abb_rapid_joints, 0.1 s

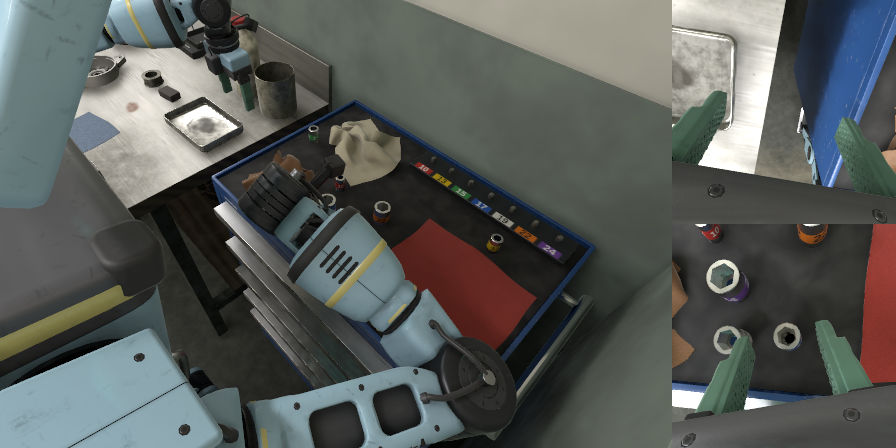R joints 80 28 -71 133 45 -103 75, 403 -63 230, 54 14 -83, 25 -97 0, 50. L joints 98 56 -77 92 86 -96 33, 507 361 243, 5 0 -100, -4 -100 0, 88. Torso joints 496. Base. Camera 117 -381 761, 44 45 -78, 73 -69 1
T_ROB_R: MoveAbsJ [79.6,28.3,-70.7,132.7,45.1,-102.8,74.7], vmax, fine, tool0;
T_ROB_R: g_MoveTo 50.1;
T_ROB_L: MoveAbsJ [97.6,56.5,-77.1,92.3,85.8,-96.0,33.0], vmax, fine, tool0;
T_ROB_L: g_MoveTo 87.6;
Set_torso [495.7];
Set_base [0.0,0.0,0.0];

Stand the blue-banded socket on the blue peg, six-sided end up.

T_ROB_R: MoveAbsJ [77.9,28.9,-73.2,131.0,41.9,-99.7,74.0], vmax, fine, tool0;
T_ROB_L: MoveAbsJ [97.6,56.5,-77.1,92.4,85.8,-96.0,33.0], vmax, fine, tool0;
Set_base [0.0,-0.1,0.0];
